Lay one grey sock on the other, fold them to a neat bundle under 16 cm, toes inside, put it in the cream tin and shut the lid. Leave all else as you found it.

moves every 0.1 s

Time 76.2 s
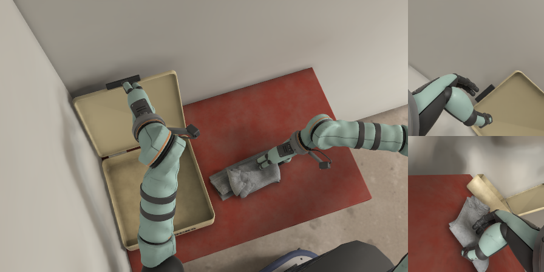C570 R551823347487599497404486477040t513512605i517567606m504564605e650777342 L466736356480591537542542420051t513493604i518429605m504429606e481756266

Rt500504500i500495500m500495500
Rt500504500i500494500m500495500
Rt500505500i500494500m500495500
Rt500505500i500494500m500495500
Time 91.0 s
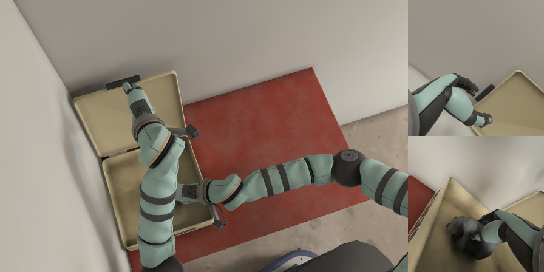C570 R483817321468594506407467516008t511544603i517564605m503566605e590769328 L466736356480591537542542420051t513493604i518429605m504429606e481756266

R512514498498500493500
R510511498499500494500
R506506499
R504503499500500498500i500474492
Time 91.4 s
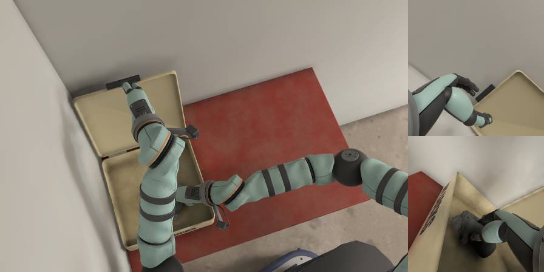C570 R486820320473596505405473517009t512543604i517563605m503565604e591770328 L466736356480591537542542420051t513493604i518429605m504429606e481756266

hold
Ri499474492
hold
Rt505528483i498478495m500489498
R502501499t502503497i499493499m500499500
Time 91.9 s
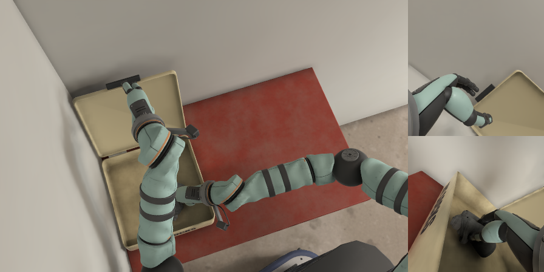C570 R486820320474596505405473517009t512543604i518564605m503566605e591770329 L466736356480591537542542420051t513493604i518429605m504429606e481756266

Rt500472502i499509501m500509501
Rt501461501i500514500m500512500
Rt501458498i500516500m500512500
Rt500476498i500512499m500509500
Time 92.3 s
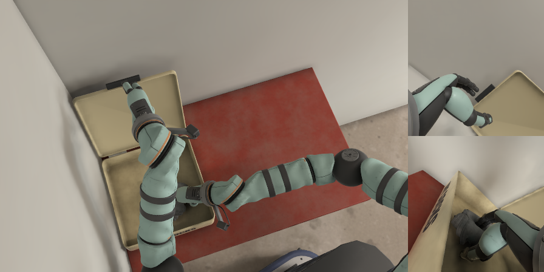C570 R486821320474597505405474517060t513505605i518578605m503577605e591770329 L466736356480591537542542420051t513493604i518429605m504429606e481756266

Rt500491498i500507499m500506500
hold
R501498500i500501500
Rt499497500i500499500m500500501
Ri500498500m500499500
R501498499t500500501i500496501m500498501
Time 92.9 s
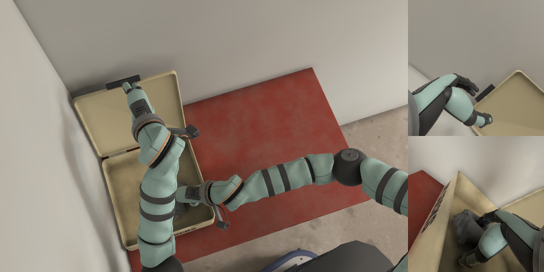C570 R486821320475597505405474517069t512499604i518582605m503581605e591769329 L466736356480591537542542420051t513493604i518429605m504429606e481756266

R501493499t500501500m500497500
R502486499i500496500m500497500
R503479499t500501500i500497500
R505473499i500499500
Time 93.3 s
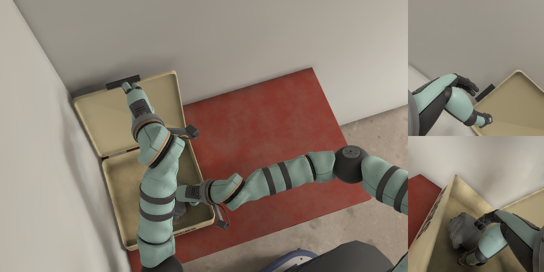C570 R486816320475597505405474517065t513500604i518577605m503578605e591768330 L466736356480591537542542420051t513493604i518429605m504429606e481756266

R506468499
R507466499
R508465498
R508464499e503482512
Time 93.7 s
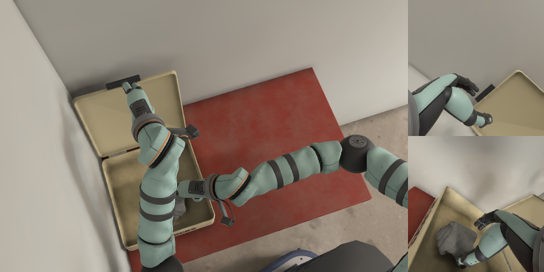C570 R489801319475597505405474517064t513501604i518578605m503578605e593763336 L466736356480591537542542420051t513493604i518429605m504429606e481756266

R506474499e502485509
R503488499
hold
hold
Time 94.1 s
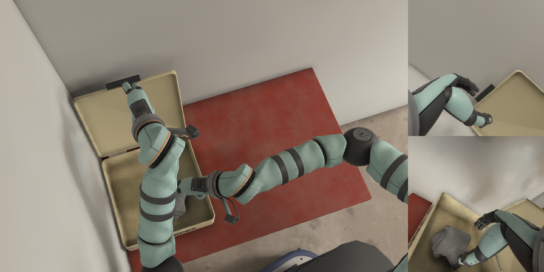C570 R490795319475597505405474517064t513501604i518578605m503578605e594759338 L466736356480591537542542420051t513493604i518429605m504429606e481756266

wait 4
R502498500
hold
hold
hold
Le507505506
Le518512514
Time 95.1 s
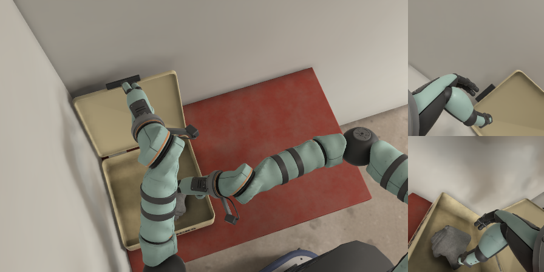C570 R490795319475597505405474517064t513501604i518578605m503578605e594759338 L466736356481591537542542420051t513493604i518429605m504429606e482757267

Le525515518
Le528513520
Le528510519
hold
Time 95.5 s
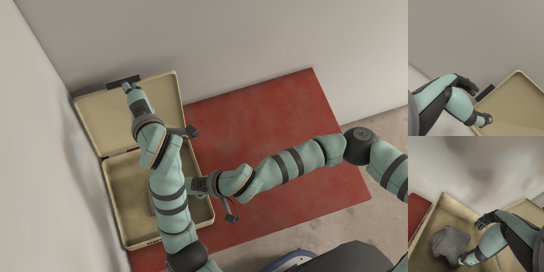C570 R490795320475597505405474517064t513501604i518578605m503578605e594759338 L466737356481591537542542420051t513493604i518429605m504429606e494763275

Le507501504
hold
hold
hold
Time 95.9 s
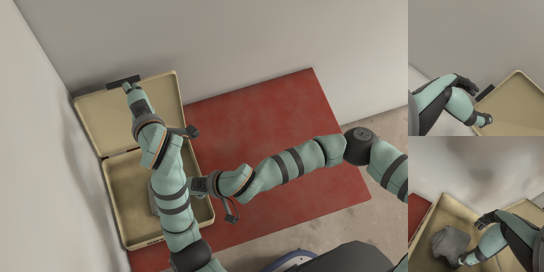C570 R490795319475597505405474517064t513501604i518578605m503578605e594759338 L466736356480591537542542420051t513493604i518429605m504429606e496763276

R520496496 L496502516t500502500i500498500m500497500
R538493493 L491506532
R545493493 L491510536
R545493493 L492512532
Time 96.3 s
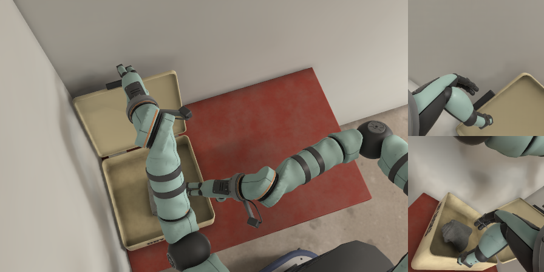C570 R505793317474596505405474517064t513501604i518578605m503578605e604762343 L462741369481591537542541419055t513494604i518427605m504426606e495757279

R544493492 L494516519
R544493491 L498519507
R544493491 L500521501
R541493492e529498510 L501519496
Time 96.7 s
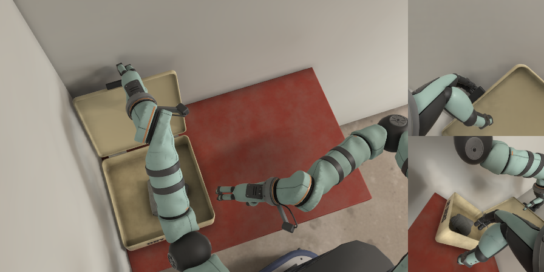C570 R524790314474596505405474517064t513501604i518578605m503578605e618764348 L461750373480591537542542420056t513495604i518427605m504426606e495758278

R526495495 L506508485
L510498474
R501499498 L511495466
L512495462
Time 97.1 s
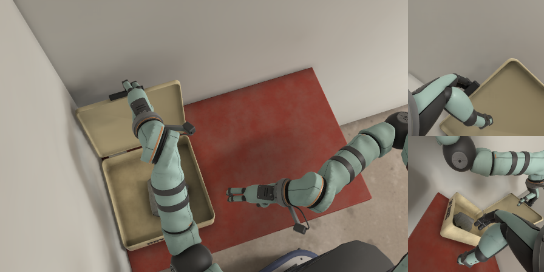C570 R528790313475597505405474517064t513501604i518578605m503578605e622763349 L465750361480590538542543420056t513495604i518426605m504426606e496768273

L513498459
L514501458
L514505458497500499500
L513508457495500497500
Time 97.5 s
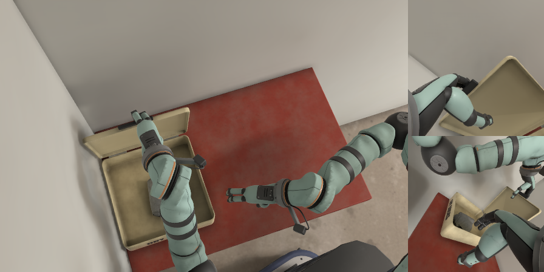C570 R528789313475597505405474517064t513501604i518578605m503578605e622763349 L470751345480591537542542419056t513495604i518427605m504426606e499779267

L511512457493500496500e507517488
L511516459493500496500e499516481
L511520461495499498500e500520474
L511524462
